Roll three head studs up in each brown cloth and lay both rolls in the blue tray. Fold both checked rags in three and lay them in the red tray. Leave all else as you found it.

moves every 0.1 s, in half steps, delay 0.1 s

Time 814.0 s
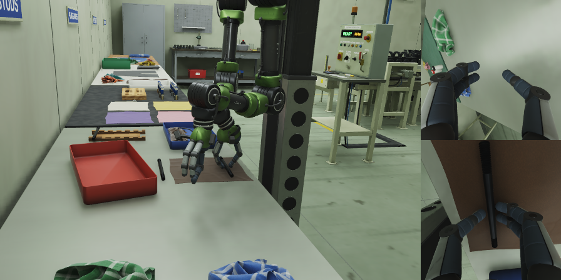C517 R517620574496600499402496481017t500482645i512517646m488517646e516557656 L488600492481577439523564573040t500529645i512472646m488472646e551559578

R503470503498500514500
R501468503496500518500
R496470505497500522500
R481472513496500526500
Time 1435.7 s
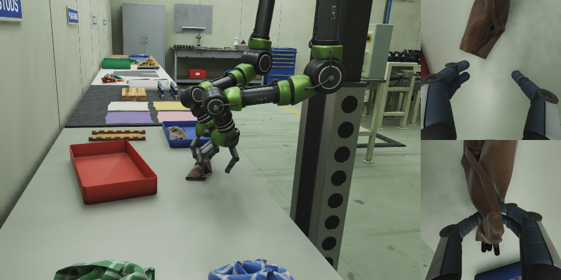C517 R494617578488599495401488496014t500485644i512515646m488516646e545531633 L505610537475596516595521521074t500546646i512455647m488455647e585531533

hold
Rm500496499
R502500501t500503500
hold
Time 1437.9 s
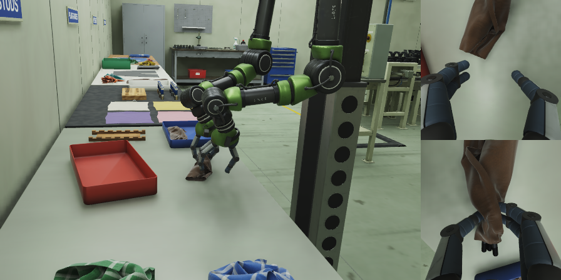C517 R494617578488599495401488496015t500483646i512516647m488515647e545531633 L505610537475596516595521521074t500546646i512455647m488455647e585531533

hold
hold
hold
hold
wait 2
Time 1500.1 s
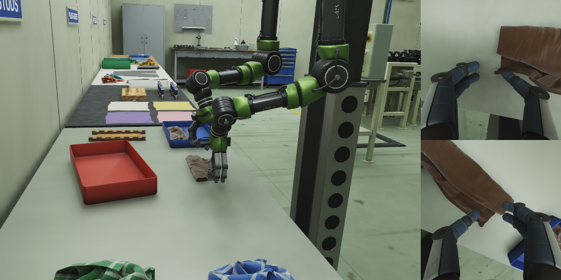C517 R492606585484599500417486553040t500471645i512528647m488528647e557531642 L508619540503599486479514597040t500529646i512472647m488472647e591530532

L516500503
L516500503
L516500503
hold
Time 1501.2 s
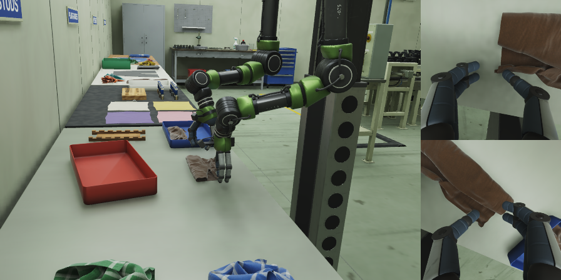C517 R492606585484599500417486553040t500471645i512528647m488528647e557531642 L511620541503599486479514597040t500529646i512472647m488472647e594530532

L512502502
L514502502
L514500502
L515500501
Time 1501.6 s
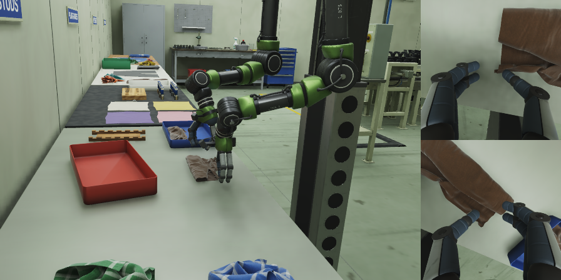C517 R492606585484599500417486553040t500471645i512528647m488528647e557531642 L512620541502599486479514597040t500529646i512472647m488472647e595530532

L515500501
L515500501
L514500502
L516502503
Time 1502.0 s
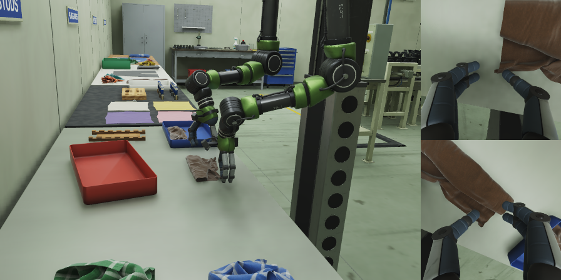C517 R492606585484599500417486553040t500471645i512528647m488528647e557531642 L515620541502599486479514597040t500529646i512472647m488472647e597529532

L516500503
L516500501
L516500501
L514502502
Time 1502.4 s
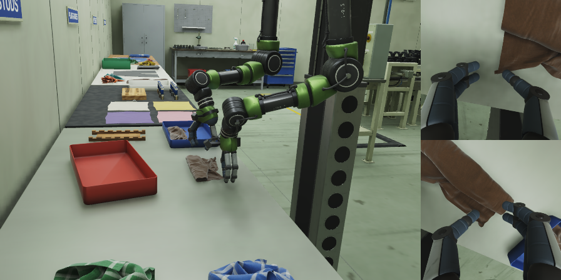C517 R492606585484599500417486553040t500471645i512528647m488528647e557531642 L517620541502599486479514597040t500529646i512472647m488472647e598529532

L512502502
Lt500500499
hold
hold
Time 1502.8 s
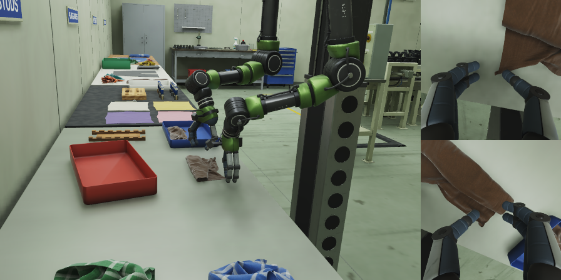C517 R492606585484599500417486553040t500471645i512528647m488528647e557531642 L518620542502599486479514597040t500529645i512472647m488472647e600529532

hold
R500500500501496503500t500504500i500495500m500495500 L502492501t500500501
R498498499504492506500t500511500i500488500m500488500 L502486501
R497498497506486513500t500506499i500495499m500495499 L502476501
R496498492510480516500t500502500i500497500m500497500 L502468501
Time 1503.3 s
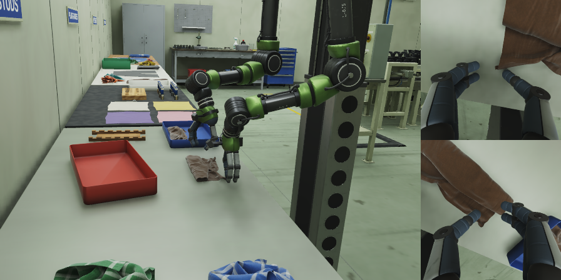C517 R492606585483599500416485552031t500475646i512524647m488524647e557531642 L518619542503599486479514597040t500529645i512472647m488472647e600529532

R495498490510476520500t500502499i500497499m500498499 L502468501499508502500
R493498489512476521500t500511497i500490498m500491498 L501470498499516504500
R491498489512476521500t500502500i500497500m500497500 L500474494498526506500
R494498487512476521500t500502500i500497500m500498500 L499478489497534508500
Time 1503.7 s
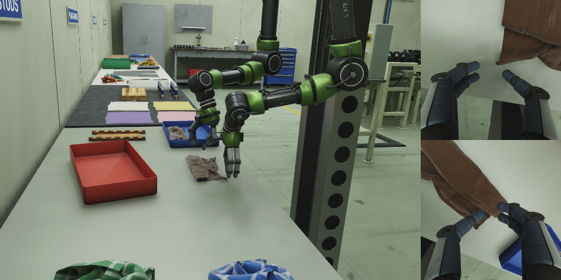C517 R491606584473596503413475541019t500481644i512517646m488518646e557531642 L518615542501599486482514597040t500529646i512472647m488472647e602528532

R492498485511476523500t500509497i500492497m500492498 L499482485497538508500
R492500485509476524500t500501500i500498500m500499500 L498484480496542507500
R493500483508476526500t500506498i500495498m500495498 L497484478495542509500
R493500483506478525500t500494503i500505502m500504502 L496486475495542509500
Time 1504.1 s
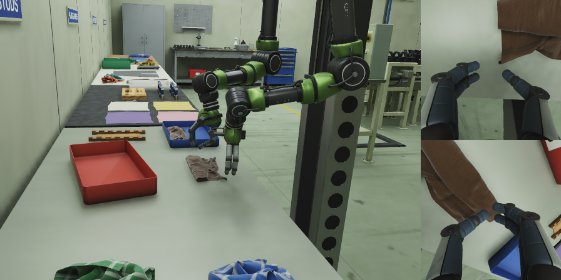C517 R489606582462592505412462528006t500488643i512511645m488512645e556531642 L518612539495599485500515599040t500529646i512472647m488472647e603528533

R494502481506478525500 L496486475497542509500
R492502479506478527500 L494488475497542509500
R493502477506478527500 L492488479497542509500
R493502477506478527500 L494490481495542509500
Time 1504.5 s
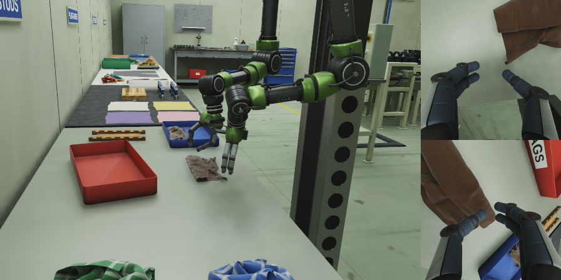C517 R487606579449586503415449516015t500483645i512515646m488515647e557531643 L517610535486598485521517596040t500529646i512472647m488472647e603528534

R493504477506478527500i500501500 L492492485497542509500
R493504477506478527500 L494492487497542509500
R492504474506478527500 L492492487499542510500
R492506474506480527500 L493492489499542510500
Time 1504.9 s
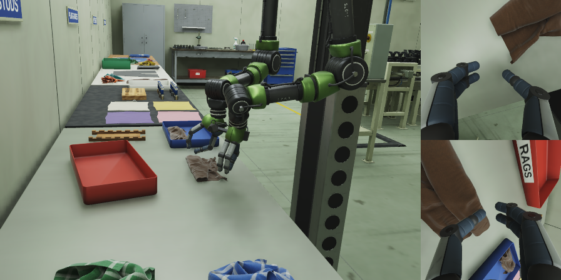C517 R485606575437578499422437505016t500483646i512516647m488516647e557531644 L515608533478597488541521589040t500529646i512472647m488472647e602528535

R492508474504480527500 L491492489499540510500
R492512472501480528500 L491494489498540512500
R492516472499478527500 L489494490500540513500
R494520475498478527500 L489494490500542513500
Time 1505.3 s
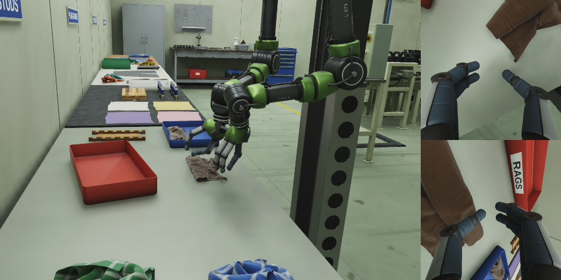C517 R484607571427568493432426495016t500483646i512516647m488516647e556531644 L513607531470595493559524577040t500529646i512472647m488472647e602528536

R496520482496480524500 L488494492501542511500
R497520489498484520500 L488496492499542510500
R500520494 L487496494499542510500
R501520498 L489498494499540510500
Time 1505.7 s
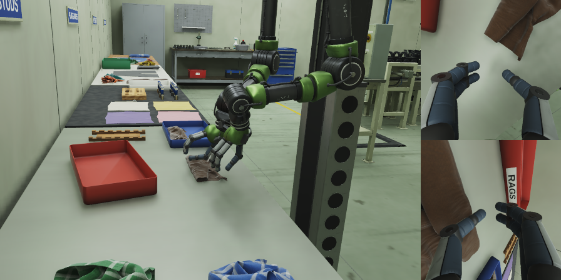C517 R482610567419556483445417489016t500483646i512516647m488516647e556531644 L511606529463593502574529560040t500529646i512472647m488472647e600529537

R500516500 L491498497499534510500
R502512501 L492498497499528508500
R502508501 L494498498
L498498499499510502500
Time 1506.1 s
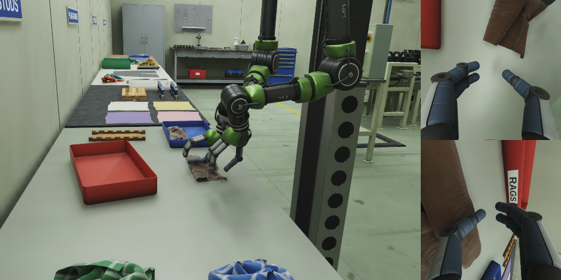C517 R482613567418555482446416488016t500483646i512516647m488516647e555531643 L509606529459591508582533547040t500529646i512472647m488472647e599529537

hold
hold
hold
hold
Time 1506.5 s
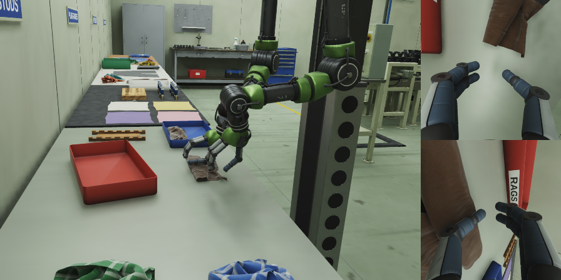C517 R482614567418555482446416488016t500483646i512516647m488516647e555531643 L509606529459591509584533543040t500529646i512472647m488472647e598529537

R500502500
hold
R502504501
R502506501
R502506501
R502506501
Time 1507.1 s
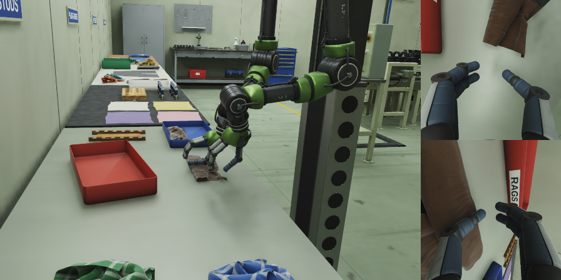C517 R482614566418555482446416488016t500483646i512516647m488516647e555531642 L509606529459591509584533543040t500529646i512472647m488472647e598529537

R501506503
R501508503
R501506503499500502500
L500500500
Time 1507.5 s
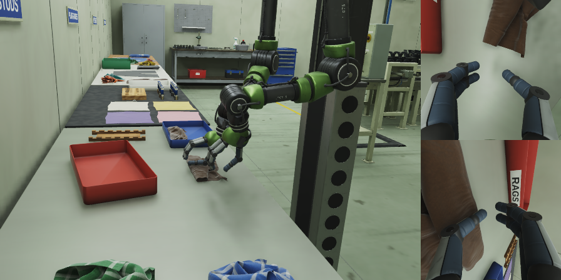C517 R482615566419555482446417488014t500485645i512516647m488516647e555531642 L509606529459591509584533543040t500529646i512472647m488472647e598529537

Rt500496501
Rt500495501
hold
Rt500494501
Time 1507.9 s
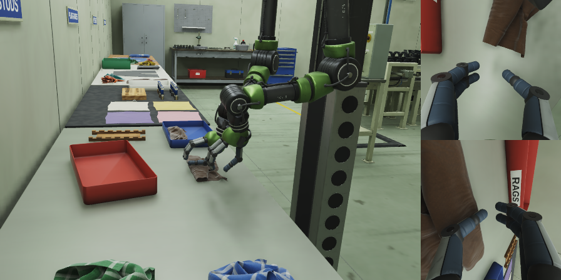C517 R482615566419555482446417488013t500485645i512516647m488516647e555531642 L509606529459591509584533543040t500529646i512472647m488472647e598529537

hold
Rt500493502
hold
Rt500493502
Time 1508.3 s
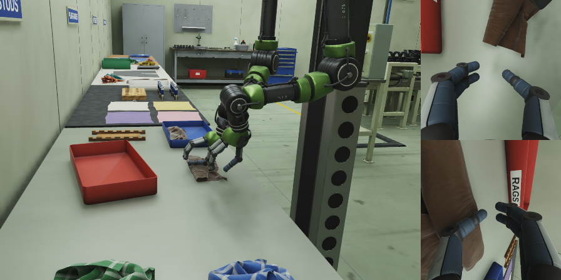C517 R482615566419555482446417488014t500485645i512516647m488516647e555531642 L509606529459591509584533543040t500529646i512472647m488472647e598529537

R505504504t500493502
R511504504
R515504505t500492501
R517504506
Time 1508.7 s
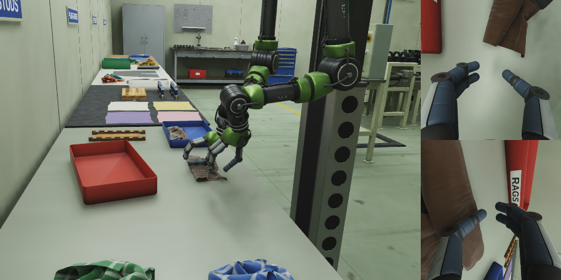C517 R483615566419555482446417488015t500484645i512516647m488516647e555531643 L509606529459591509584533543040t500529646i512472647m488472647e598529537

R516504508
R516504508t500492502
R516504508
R516504508
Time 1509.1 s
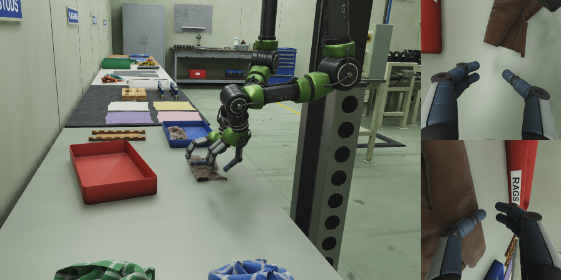C517 R485615567418555482446416488016t500483645i512516647m488516647e556531644 L509606529459591509584533543040t500529646i512472647m488472647e598529537

R516504508
R518506508
R518504508
R516504508t500493502
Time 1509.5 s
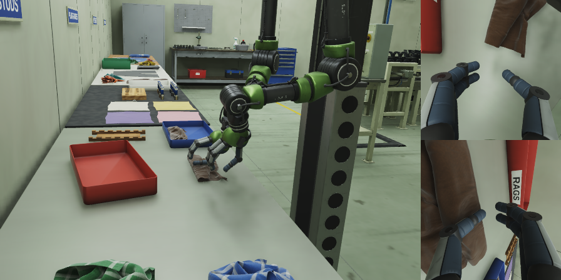C517 R487614567418555482446416488016t500483645i512516647m488516647e556531645 L509606529459591509584533543040t500529646i512472647m488472647e598529537

R516504508
R516504508t500493502
R516504508
R516504508
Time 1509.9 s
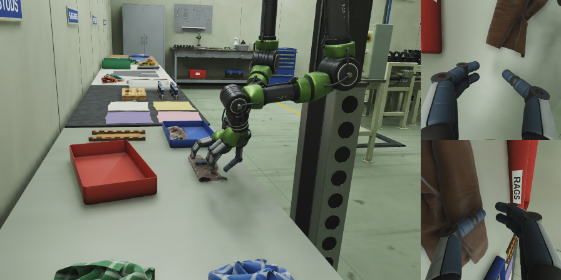C517 R489614568418555482447416489017t500482646i512516647m488516647e557531647 L509606529459591509584533543040t500529646i512472647m488472647e598529537

hold
hold
hold
Rt500494502
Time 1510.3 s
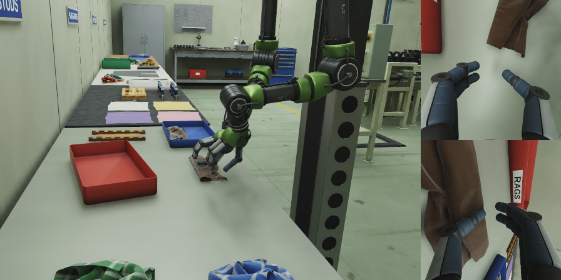C517 R491614568418555482447416488017t500482646i512516647m488516647e557531648 L509606529459591509584533543040t500529646i512472647m488472647e598529537

hold
hold
hold
hold
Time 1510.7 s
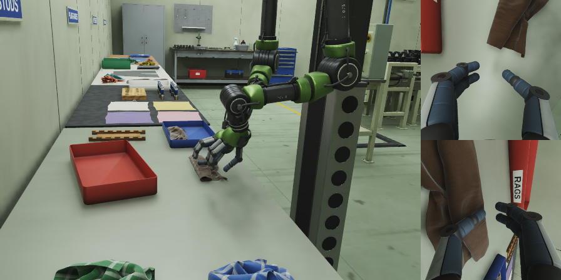C517 R491614568418555482447416488016t500482646i512516647m488516647e557531648 L509606529459591509584533543040t500529646i512472647m488472647e598529537

R505506504
R509504505t500494501
R511504506
R513504506
